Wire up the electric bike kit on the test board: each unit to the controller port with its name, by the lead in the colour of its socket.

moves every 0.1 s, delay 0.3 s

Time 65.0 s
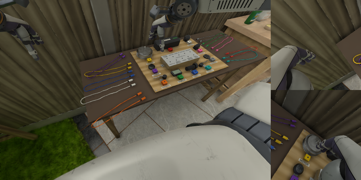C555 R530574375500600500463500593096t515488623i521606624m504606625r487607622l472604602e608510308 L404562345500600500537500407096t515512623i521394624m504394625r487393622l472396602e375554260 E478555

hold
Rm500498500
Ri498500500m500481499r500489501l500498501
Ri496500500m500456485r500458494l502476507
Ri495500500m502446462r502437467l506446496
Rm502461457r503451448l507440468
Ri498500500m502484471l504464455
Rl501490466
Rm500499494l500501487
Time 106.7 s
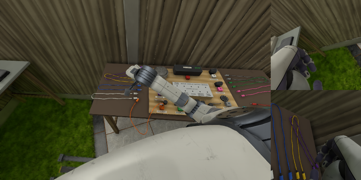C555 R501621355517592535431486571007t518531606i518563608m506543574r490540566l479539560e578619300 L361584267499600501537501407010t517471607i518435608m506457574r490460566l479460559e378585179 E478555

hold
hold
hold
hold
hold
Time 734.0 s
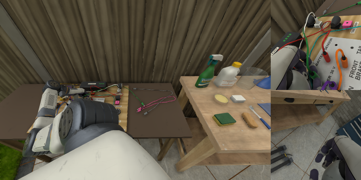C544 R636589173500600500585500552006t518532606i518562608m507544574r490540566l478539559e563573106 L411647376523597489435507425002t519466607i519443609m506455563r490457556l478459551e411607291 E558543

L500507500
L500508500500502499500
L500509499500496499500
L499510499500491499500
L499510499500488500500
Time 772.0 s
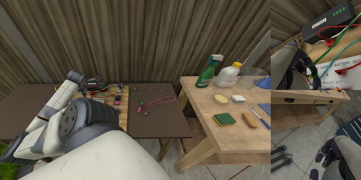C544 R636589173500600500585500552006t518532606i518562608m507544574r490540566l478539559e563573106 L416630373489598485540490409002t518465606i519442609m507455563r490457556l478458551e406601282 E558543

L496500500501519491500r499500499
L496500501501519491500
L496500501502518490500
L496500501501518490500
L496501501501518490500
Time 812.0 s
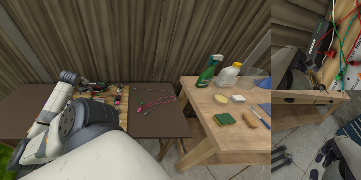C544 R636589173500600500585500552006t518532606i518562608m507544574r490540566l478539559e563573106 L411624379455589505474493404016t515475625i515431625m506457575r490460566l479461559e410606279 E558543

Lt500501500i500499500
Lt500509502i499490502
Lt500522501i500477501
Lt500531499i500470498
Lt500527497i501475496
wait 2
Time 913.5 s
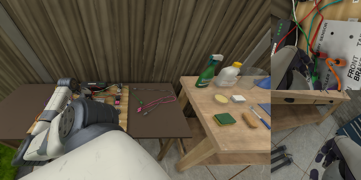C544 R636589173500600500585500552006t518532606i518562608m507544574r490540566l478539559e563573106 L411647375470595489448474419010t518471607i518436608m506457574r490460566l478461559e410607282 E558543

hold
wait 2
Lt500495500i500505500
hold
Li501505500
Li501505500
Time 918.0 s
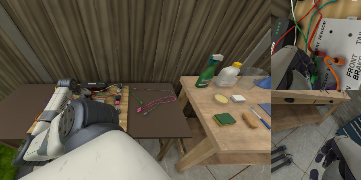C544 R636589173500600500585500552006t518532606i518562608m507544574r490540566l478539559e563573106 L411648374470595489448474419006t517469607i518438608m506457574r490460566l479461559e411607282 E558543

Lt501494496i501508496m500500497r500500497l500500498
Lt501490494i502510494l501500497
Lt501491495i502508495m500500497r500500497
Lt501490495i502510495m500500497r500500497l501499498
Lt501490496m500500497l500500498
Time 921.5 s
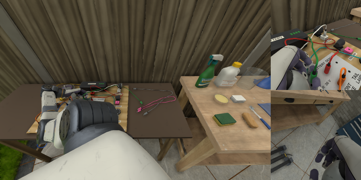C544 R636589173500600500585500552006t518532606i518562608m507544574r490540566l478539559e563573106 L413643374564571472454507411001t518465605i519443607m507455562r490456555l478458551e414608302 E558543

L500506501
L500507501
L500506501t501493497
L500505500t501492496i502507496
L500505500t501491496i502509496
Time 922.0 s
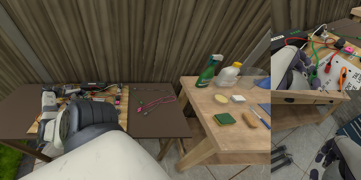C544 R636589173500600500585500552006t518532606i518562608m507544574r490540566l478539559e563573106 L413644375564572472454507411001t517466606i518443608m507455562r490456555l478458551e414608302 E558543

L500505499t501490496i502510495
L500505500t501489495i501510494
Li501511494
hold
hold
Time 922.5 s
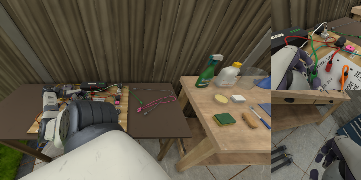C544 R636589173500600500585500552006t518532606i518562608m507544574r490540566l478539559e563573106 L413646375564572472454507412000t518465606i520444608m507455562r490456555l478458551e415608303 E558543

hold
L500504499503500499500
L500504498506500499500
L499504498507499499500
L499504498507499499500
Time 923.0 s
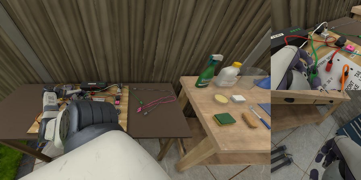C544 R636589173500600500585500552006t518532606i518562608m507544574r490540566l478539559e563573106 L413646375564572472454507412000t519464605i520444608m507455562r490456555l478458551e415608303 E558543

L500505498
L500506498
hold
hold
L499504499503499503500
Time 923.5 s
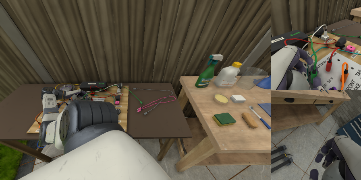C544 R636589173500600500585500552006t518532606i518562608m507544574r490540566l478539559e563573106 L413646375564574479454515413000t519464605i521444608m507455562r490456555l478458551e415609301 E558543

L499504499505498507500
L500503498507497510500
L500503498507497510500
L499503499507497510500i500510494
L498503499506497510500
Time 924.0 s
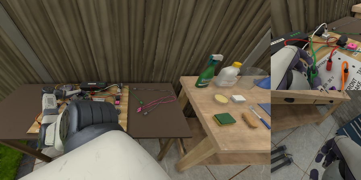C544 R636589173500600500585500552006t518532606i518562608m507544574r490540566l478539559e563573106 L412646375558579482453515413000t520464605i521444608m507455562r490456555l478458551e416610299 E558543

L498503499506497510500
L499502499505498509500t499493497i501507496
Lm500500501
L499502500502499502500
Lt499493497
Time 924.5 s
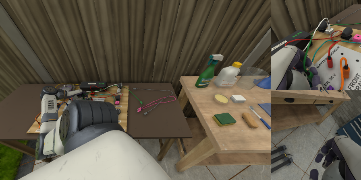C544 R636589173500600500585500552006t518532606i518562608m507544574r490540566l478539559e563573106 L412647375544590492454515413000t519461604i519447606m506455562r490456555l478458551e417614290 E558543

hold
hold
hold
L499502500
L500502499
L501502499
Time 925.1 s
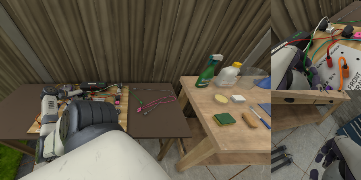C544 R636589173500600500585500552006t518532606i518562608m507544574r490540566l478539559e563573106 L412647375541591495454516413000t519461605i519447606m506455562r490456555l478458551e418615288 E558543

L501502499
L501502499
L501502498t500493497i502507497
L501502499
Lt500492496i500507497
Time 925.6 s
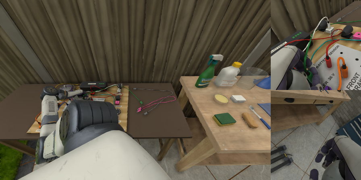C544 R636589173500600500585500552006t518532606i518562608m507544574r490540566l478539559e563573106 L413647375541591495454516413000t519460605i519448606m506454561r490456555l478458551e418615287 E558543

hold
hold
Lt500491496
hold
L500501500500500501500i498507496
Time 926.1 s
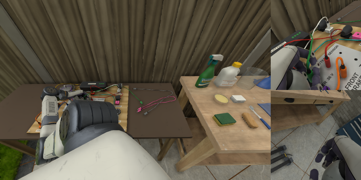C544 R636589173500600500585500552006t518532606i518562608m507544574r490540566l478539559e563573106 L413647374541591495454516413000t519460605i523451606m506454562r490456555l478458551e418615287 E558543

L499500500501499503500
L499499501502499505500t500491495
L498500501504498507500
L498501500504499508500i500508495
L498502499504499507500t501491496i500507496
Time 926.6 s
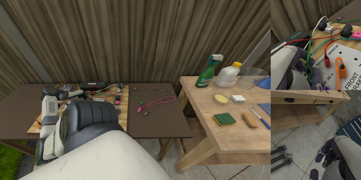C544 R636589173500600500585500552006t518532606i518562608m507544574r490540566l478539559e563573106 L413647374539592496454516413000t518460606i521450607m506454562r490456555l478458551e418616286 E558543

L498502500503499505500t501491495i501508495
L497503501t501490495
L497504501
L496505500
hold
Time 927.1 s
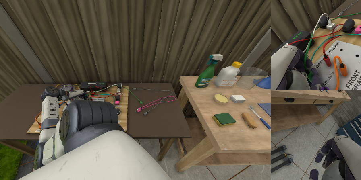C544 R636589173500600500585500552006t518532606i518562608m507544574r490540566l478539559e563573106 L412647374529596502454516413000t518460606i519450607m506455562r490456555l478458551e419617282 E558543

hold
hold
hold
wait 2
L496506500t501491495i502507495
L496506499t501492496i501507496
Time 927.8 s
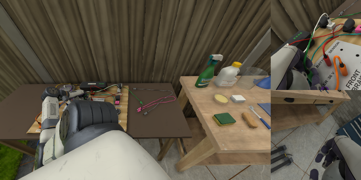C544 R636589173500600500585500552006t518532606i518562608m507544574r490540566l478539559e563573106 L412647375529596503454516413000t518460606i519450607m506454562r490456555l478458551e419617282 E558543

L496507498t501493496i501506496
Li500506497
L498505499t500494497i498505497
L498505499
L497506499t501494497i501505497
hold
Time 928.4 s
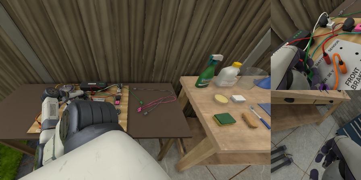C544 R636589173500600500585500552006t518532606i518562608m507544574r490540566l478539559e563573106 L412647374529596503454517413000t518460606i519450608m506454561r490456555l478458551e420617282 E558543

hold
hold
L498507500
L497508501
hold
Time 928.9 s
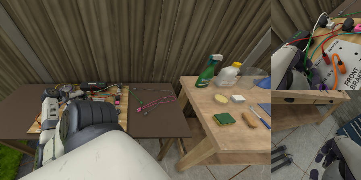C544 R636589173500600500585500552006t518532606i518562608m507544574r490540566l478539559e563573106 L412647374529596503454517413000t518460607i519450608m506454561r490456555l478458551e420617281 E558543

L497509501
L497510501
L497511502
hold
hold
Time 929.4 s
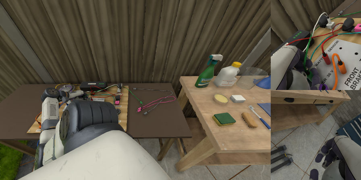C544 R636589173500600500585500552006t518532606i518562608m507544574r490540566l478539559e563573106 L412648374528596503454517413000t518460607i519450608m506454561r490456555l478458551e419617282 E558543

Li501504497
hold
hold
L497510501
L498511501
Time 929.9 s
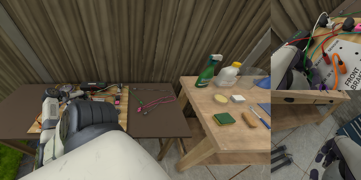C544 R636589173500600500585500552006t518532606i518562608m507544574r490540566l478539559e563573106 L412648374528596503454517413000t518460607i520450607m506454560r490456555l478458551e419617282 E558543

L498512501
L497513501
L497514501
hold
Lt500494497
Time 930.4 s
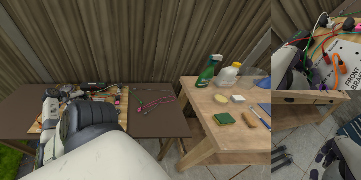C544 R636589173500600500585500552006t518532606i518562608m507544574r490540566l478539559e563573107 L412648375528596504454517413000t518460606i520450607m506454560r490456555l478458551e419617282 E558543

L497514501
hold
hold
L497515501
L497516501
L497517501
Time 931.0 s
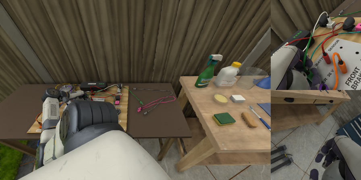C544 R636590173500600500585500552006t518532606i518562608m507544574r490540566l478539559e563573107 L412648375528596504454517413000t518460606i520450607m506454560r490456555l478458551e419617283 E558543

L497518500
L497519500
L497516500
hold
L497517500
hold
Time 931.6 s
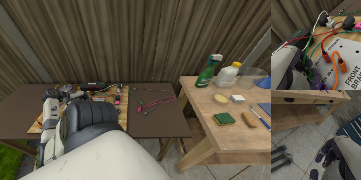C544 R636590173500600500585500552006t518532606i518562608m507544574r490540566l478539559e563573107 L412649375528596504454517413000t518460606i520450607m506454560r490456555l478458551e420618283 E558543

hold
L498513500
L498510500
L499507500
L499504500
L500501500e503502500
L500499500
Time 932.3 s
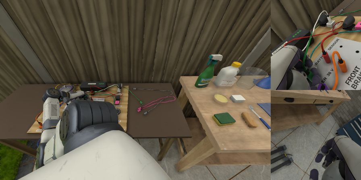C544 R636589173500600500585500552006t518532606i518562608m507544574r490540566l478539559e563573106 L412649375528596503454517413000t518460606i520450607m506454560r490456555l478458551e420618283 E558543

L500499500
L500499500
hold
hold
L500498501t500496498i500503498m500501501r499501501l500500501
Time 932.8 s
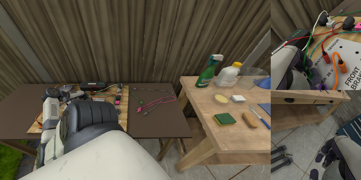C544 R636589173500600500585500552006t518532606i518562608m507544574r490540566l478539559e563573106 L412649374529596502454516413000t518460607i520450608m506454562r490456555l478458551e421618282 E558543

L500496501t500501499i499496499m500502504r500502504l501502504
L500494501t500508501i499489500m500502508r500502507l501502506
L500492502t500510501i499487500r500502507l501502506
L500492503t500509500i499489499m500500506r500500502
L499494502500500501500m500500504r500500502l501501503
L498494502t500501499i499499500m500499505r500500502l500500502
L496493502
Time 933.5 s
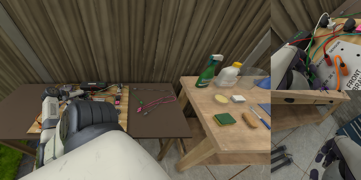C544 R636589173500600500585500552006t518532606i518562608m507544574r490540566l478539559e563573106 L413647374529596503454516413006t517468607i518438608m506457570r490459563l479461557e420617282 E558543

L495491502m500500501r500500502
L494489503i500501500
L495485502
L496481501
L497475499
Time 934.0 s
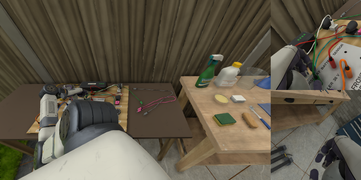C544 R636589173500600500585500552006t518532606i518562608m507544574r490540566l478539559e563573106 L411643375528596503454516413010t518471606i517435608m506456574r490459565l478461560e419616283 E558543

L498473499
L499481499
hold
hold
hold
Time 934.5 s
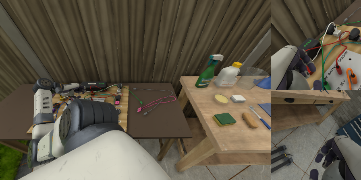C544 R636589173500600500585500552006t518532606i518562608m507544574r490540566l478539559e563573106 L409632376528596503454516413009t518470606i518436608m506457574r490459566l478461560e415612284 E558543

hold
L501490500498496501500
L503479501497491502500
L505469501495486504500
L507468501494483505500
L508472501494482505500
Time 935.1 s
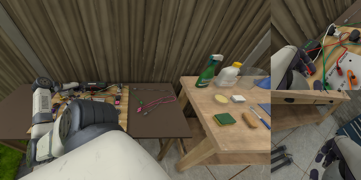C544 R636589173500600500585500552006t518532606i518562608m507544574r490540566l478539559e563573106 L409630376528596502455515412009t518470606i518436608m506457574r490459566l478461560e414611284 E558543

L509479502494481505500
L509485502493481505500e496496502
L509488502493481505500
L509491502493481505500
L510493502493481505500
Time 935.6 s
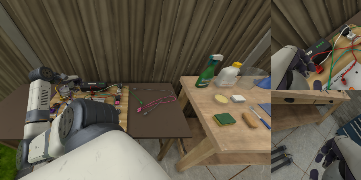C544 R636589173500600500585500552006t518532606i518562608m507544574r490540566l478539559e563573106 L412617376520598500481504402009t518470606i518436608m506457574r490459566l478461560e411607282 E558543

L510495502493481505500
L510495502494481505500
L510495502494482505500
L510494502493482505500
L509494502493482505500
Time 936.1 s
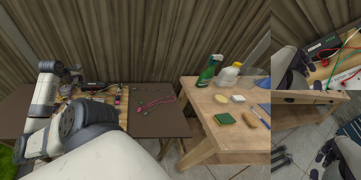C544 R636589173500600500585500552006t518532606i518562608m507544574r490540566l478539559e563573106 L417612377512599494514492401009t518470606i518436608m506457574r490459566l478461560e408604285 E558543

L509495503493481505500
L509495503493481505500
L509495502494483505500
L507496501495486504500
L505497501496489503500
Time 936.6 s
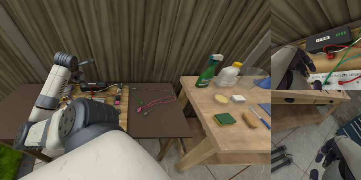C544 R636589173500600500585500552006t518532606i518562608m507544574r490540566l478539559e563573106 L421609377507599486545484412009t518470606i518436608m506457574r490459566l478461560e407600294 E558543

L503498501497494502500
hold
hold
hold
B502499500
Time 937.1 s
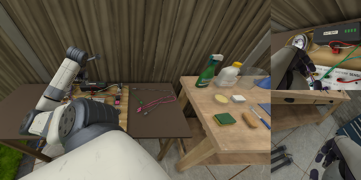C544 R636589173500600500585500552006t518532606i518562608m507544574r490540566l478539559e563573106 L424607378504598480564482425009t518470606i518436608m506457574r490459566l478461560e407596304 E558543

B509495500
B519488500
B529482500
B538477500
B546473500
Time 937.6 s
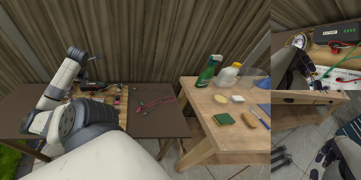C544 R636588173500600500585500552006t518532606i518562608m507544574r490540566l478539559e564573106 L425608378505598479564481425009t518470606i518436608m506457574r490459566l478461560e407596304 E558543

B552469499
B556466499
B558465500
B559465500
B557466500
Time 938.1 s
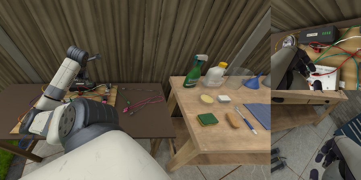C544 R636589173500600500585500552006t518532606i518562608m507544574r490540566l478539559e560573105 L424608378504598479564481425009t518470606i518436608m506457574r490459566l478461560e404596304 E558543

B554468499
B550471500
B542475500
B534479500
B526484499
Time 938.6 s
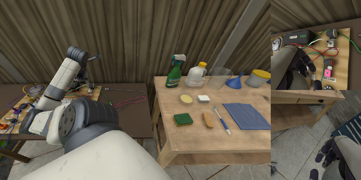C544 R636589173500600500585500552006t518532606i518562608m507544574r490540566l478539559e560573106 L424607378504598479564482425009t518470606i518436608m506457574r490459566l478461560e403596304 E558543

B516491500
hold
hold
hold
hold
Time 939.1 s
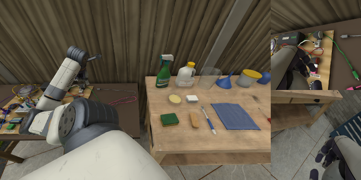C544 R636589173499600500585501552006t518532606i518562608m507544574r490540566l478539559e562573106 L424607378504598479564482425009t518470606i518436608m506457574r490459566l478461560e405596304 E558543

hold
hold
hold
hold
hold
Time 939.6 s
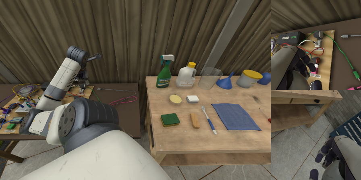C544 R636589173500600500585500552006t518532606i518562608m507544574r490540566l478539559e563573106 L424607378504598479564482425009t518470606i518436608m506457574r490459566l478461560e407596304 E558543

hold
hold
R500503500 L500503500
R500509500e500509500 L500510500e500509500
R500517500e500517500 L500517500e500517500
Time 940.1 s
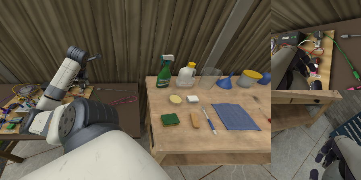C544 R636589173500600500585500552006t518532606i518562608m507544574r490540566l478539559e563573106 L424607378504598479564481425009t518470606i518436608m506457574r490459566l478461560e407596304 E558543

R500519500e501521500 L500519500e500521501
R500514500e501515500 L500513500e500515501
R500506500 L500506500
hold
hold
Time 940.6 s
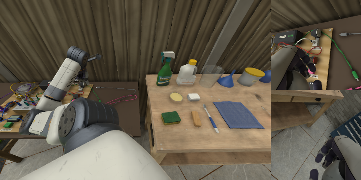C544 R636589173500600500585500552006t518532606i518562608m507544574r490540566l478539559e563572106 L424608378504598479564481425009t518470606i518436608m506457574r490459566l478461560e407595304 E558544

hold
E501499
E515496
E542488
E572480
E591475
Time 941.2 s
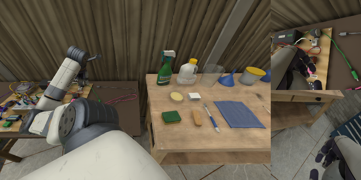C544 R636589173500600500586500552006t518532606i518562608m507544574r490540566l478539559e563573105 L425607378504598479564481425009t518470606i518436608m506457574r490459566l478461560e407596304 E559543

E589475
E565482
hold
hold
hold
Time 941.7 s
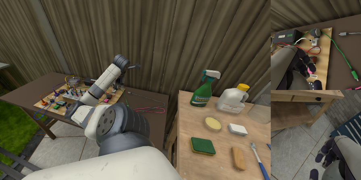C538 R606591127500600500599500517006t518532606i518562608m507544574r490540566l478539559e513575091 L484610395496598479532481407009t518470606i518436608m506457574r490459566l478461560e441598333 E580537

hold
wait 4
L500500502501499500500
L499499505502498499500e504505500
L498499509504496498500e507508500
L497499512505495498500e509511499
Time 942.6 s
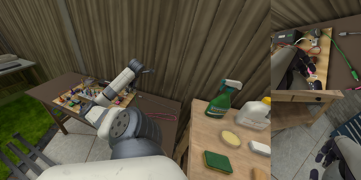C536 R597592118500600500600500509006t518532606i518562608m507544574r490540566l478539559e502576090 L499610396495598480524482405009t518470606i518436608m506457574r490459566l478461560e450598337 E585536

L495498514506493498500e511513499
L494498517507491497500e514516499
L492499519508490497500e517519499
L490499520508488497500e521520499
L489500520508486497500e524521499
